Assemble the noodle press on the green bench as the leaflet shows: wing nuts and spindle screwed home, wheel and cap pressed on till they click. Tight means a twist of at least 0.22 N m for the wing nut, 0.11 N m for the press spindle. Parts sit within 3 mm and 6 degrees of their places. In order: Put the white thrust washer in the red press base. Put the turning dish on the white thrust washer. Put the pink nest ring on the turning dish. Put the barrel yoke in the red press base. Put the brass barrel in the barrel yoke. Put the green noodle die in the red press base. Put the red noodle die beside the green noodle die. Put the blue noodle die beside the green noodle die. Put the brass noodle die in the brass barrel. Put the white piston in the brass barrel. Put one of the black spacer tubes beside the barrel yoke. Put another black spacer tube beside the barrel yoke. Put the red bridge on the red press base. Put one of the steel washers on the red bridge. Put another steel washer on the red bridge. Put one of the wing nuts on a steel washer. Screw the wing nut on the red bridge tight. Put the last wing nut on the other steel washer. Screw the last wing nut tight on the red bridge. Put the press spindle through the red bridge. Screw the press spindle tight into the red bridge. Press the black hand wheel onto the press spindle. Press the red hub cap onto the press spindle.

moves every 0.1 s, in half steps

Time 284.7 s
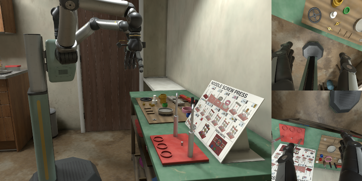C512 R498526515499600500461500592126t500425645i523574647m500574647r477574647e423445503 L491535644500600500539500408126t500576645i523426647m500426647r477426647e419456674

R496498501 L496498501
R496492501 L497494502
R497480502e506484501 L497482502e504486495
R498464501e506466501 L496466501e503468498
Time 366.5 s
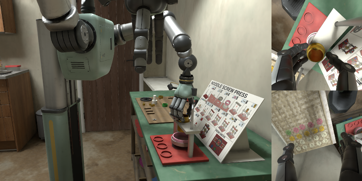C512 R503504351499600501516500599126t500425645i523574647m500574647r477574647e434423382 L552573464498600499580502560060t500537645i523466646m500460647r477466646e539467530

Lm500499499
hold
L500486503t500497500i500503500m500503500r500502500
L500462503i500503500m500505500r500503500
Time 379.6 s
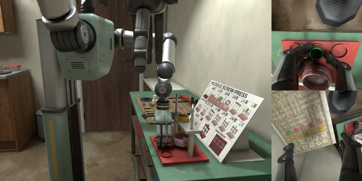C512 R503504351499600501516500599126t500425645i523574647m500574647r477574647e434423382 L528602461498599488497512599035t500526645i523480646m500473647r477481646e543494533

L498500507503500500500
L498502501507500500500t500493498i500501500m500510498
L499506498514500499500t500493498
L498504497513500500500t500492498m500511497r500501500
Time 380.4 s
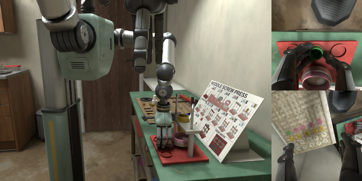C512 R503504351499600501516500599126t500425645i523574647m500574647r477574647e434423382 L528603461498600497497503600035t500525645i523481646m500473647r477483645e541494526

Lm500510498r500499500
Lt500495499m500507499
L498500501t500498500m500503500r500499500
Lt500501500m500500499
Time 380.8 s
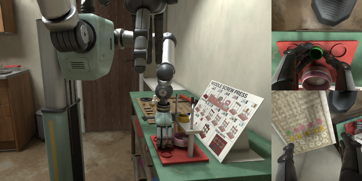C512 R503504351499600501516500599126t500425645i523574647m500574647r477574647e434423382 L528603461498600497497503600037t500526645i523481646m500471647r477482645e541494526

L497500502i500499500m500500499
Lt500501500i500498500m500499500r500499500
Lt500501500m500499500
Lt500503500i500496500m500497500r500496500
Lt500507500i500491501m500494500r500489501
Lt500507500i500490501r500484501
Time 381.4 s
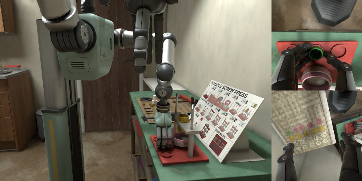C512 R503504351499600501516500599126t500425645i523574647m500574647r477574647e434423382 L528603461498600497497503600045t500530645i523474646m500467647r477476646e541494526

Lm500498500
Lr500494501
Li500498500m500502500r500499501
Lr500501500
Li500499500
hold
Lm500501499
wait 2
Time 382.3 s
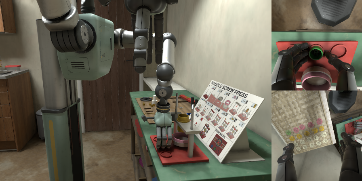C512 R503504351499600501516500599126t500425645i523574647m500574647r477574647e434423382 L528603461498600497497503600048t500534645i523468647m500468647r477468646e541494526

L500476503t500502500i500498500m500498500r500498500
L499452508e504464509
L492440533i500498500
L488436564502500499500
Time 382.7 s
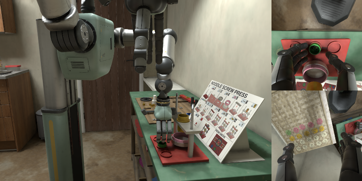C512 R503504351499600501516500599126t500425645i523574647m500574647r477574647e434423382 L528597462499600496497504600050t500535645i523467647m500467646r477467646e542488530

L487440590
L488448604504498499500e513456580
L493456613e507458590
L499460616504498499500e503464600
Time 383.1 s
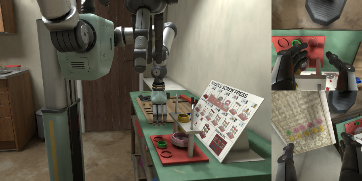C512 R503504351499600501516500599126t500425645i523574647m500574647r477574647e434423382 L526584485500600498496502600051t500535645i523467647m500466646r477466646e545478549

L508464614e496470608
L518468614e488472617
L533472610501498502500e478476617
L547474605e469480616
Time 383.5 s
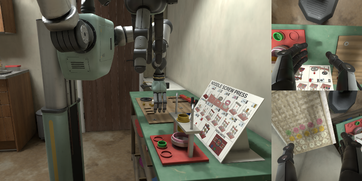C512 R503504351499600501516500599126t500425645i523574647m500574647r477574647e434423382 L530576510500600499495501600051t500535645i523467647m500466646r477466646e542472575

L562478599501498502500e464486605
L573482590501498502500e463490588
L584484582e466492568
L589486576500496500500e471496552
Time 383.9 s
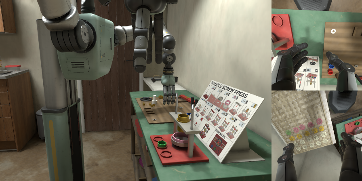C512 R503504351499600501516500599126t500425645i523574647m500574647r477574647e434423382 L547572530500600499494501600051t500535645i523467647m500466646r477466646e534469596

L594490572e479500536
L596490568e489500518
L599496565502498499500e498500504
L601500564
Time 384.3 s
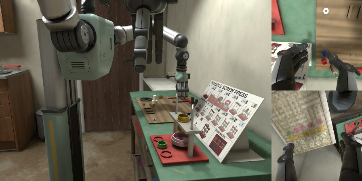C512 R503504351499600500516500599126t500425645i523574647m500574647r477574647e434423382 L565571543499600499492501600051t500535645i523467647m500466646r477466646e531469601

L600508560502498499500
L600516557
L595532553500498497500
L589548548
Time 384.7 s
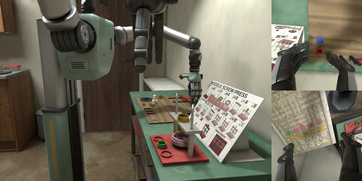C512 R503504351499600500516500599126t500425645i523574647m500574647r477574647e434423382 L588574556499600500491500600051t500535645i523467647m500466646r477466646e535473596

L570562537e529556458
L549572526e526558458
L526568515e519550468
L512556506e510546477
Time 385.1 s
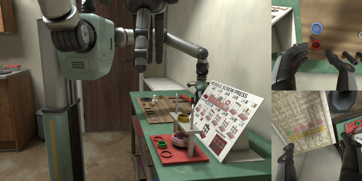C512 R503504351499600500516500599126t500425645i523574647m500574647r477574647e434423382 L603589564499600500490500600051t500535645i523467647m500466646r477466646e540484588

L502540503e503540488
L498524501e502526493
Le502512496
hold
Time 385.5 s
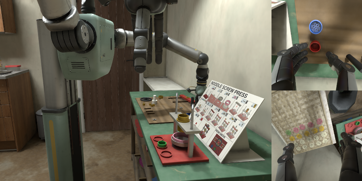C512 R503504351499600500516500599126t500425645i523574647m500574647r477574647e434423382 L603596564500600500490500600051t500535645i523467647m500466646r477466646e540490587

L497500500
L497500500
hold
hold
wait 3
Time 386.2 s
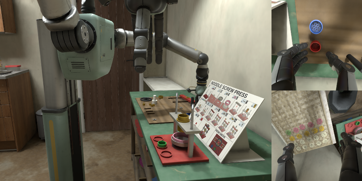C512 R503504351499600500516500599126t500425645i523574647m500574647r477574647e434423382 L603596564500600500490500600051t500535645i523467647m500466646r477466646e540490587

L496514498
L494530495
L494536495
L496530498t500498500i500502500m500502500r500502500
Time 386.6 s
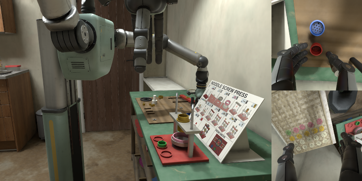C512 R503504351499600501516500599126t500425645i523574647m500574647r477574647e434423382 L603601563500600500490500600051t500535645i523467647m500466646r477466646e541493585

L496524501t500495500i500505500m500505500r500505500
L496514501t500491500i500509500m500508500r500508500
L497506500t500495500i500505500m500505500r500505500
Lt500494500i500505500m500505500r500505500
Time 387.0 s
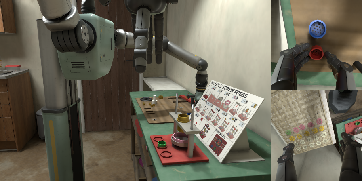C512 R503504351499600500516500599126t500425645i523574647m500574647r477574647e434423382 L603605563500600500490500599039t500529645i523473647m500473646r477473646e541496584

Lt500498500i500501500m500501500r500501500
Lt500494498i500503499m500503499r500502499
Lt500490497i500505499m500505499r500504499
Lt500487496i500506498m500507498r500505499
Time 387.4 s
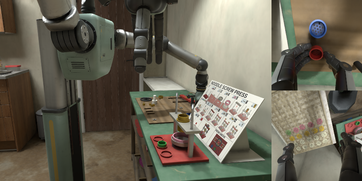C512 R503504351499600501516500599126t500425645i523574647m500574647r477574647e434423382 L603605562500600500490500600036t500525644i523477646m500472647r477476646e541496584

Lt500489497m500508498
Lt500490497i500504499m500512497r500504499
Lt500491498i500503500
Lm500514497r500503500
L497494502
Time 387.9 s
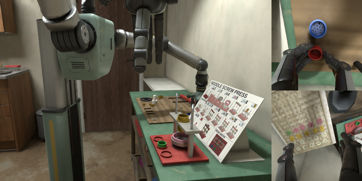C512 R503504351499600500516500599126t500425645i523574647m500574647r477574647e434423382 L603605562500600500490500600035t500523644i523482645m500471647r477481645e541496584

L496474501t500490497i500502499m500515497
L494448499
L478422494
L459406486500502500500
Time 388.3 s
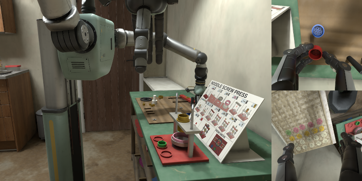C512 R503504351499600501516500599126t500425645i523574647m500574647r477574647e434423382 L600592561500600500490500600034t500523644i523483645m500471647r477482645e539489589

L432412473500506500500
L408432461500508503500e474452545
L394456452500510503500t500491498i500501501
L389474446500512503500
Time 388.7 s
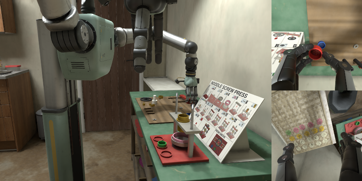C512 R503504351499600501516500599126t500425645i523574647m500574647r477574647e434423382 L583580554501600500496500600034t500523644i523483645m500471647r477482645e533479601

L390490443500512503500i500501500
L392498439500514500500t500491498m500512498
L393504438500518500500t500492498m500510498
L396506431498520501500t500494498i500499500r500499500e517500470
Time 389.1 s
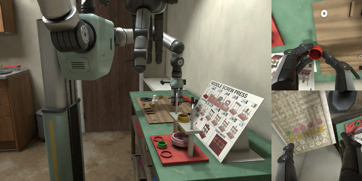C512 R503504351499600500516500599126t500425645i523574647m500574647r477574647e434423382 L556579538501600500509500600035t500523645i523483645m500471647r477482645e532479603

L402508423500518503500m500510498
L409508416500518503500t500495499r500498500
L419508408498520501500m500512497
L433508400500520500500t500495499e541504399
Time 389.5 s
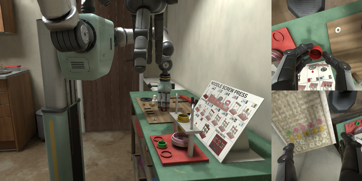C512 R503504351499600500516500599126t500425645i523574647m500574647r477574647e434423382 L537581519500600500524500597035t500524645i523482645m500472647r477480645e539480589

L445510391500518500500t500494498m500513497r500501500e538508381
L459508386500518500500e529512376
L471508382498518501500e517514372
L481508379498516501500e509510378
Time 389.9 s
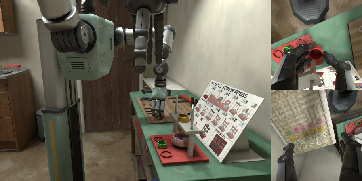C512 R503504351499600500516500599126t500425645i523574647m500574647r477574647e434423382 L529583493500600500537500593035t500525645i523482645m500472647r477481645e546482561

L488510381498514501500e497510380
L494512379499514498500t500492498i500501500e487508377
L500514380499512498500e477494380
L504516382499508498500e469496386
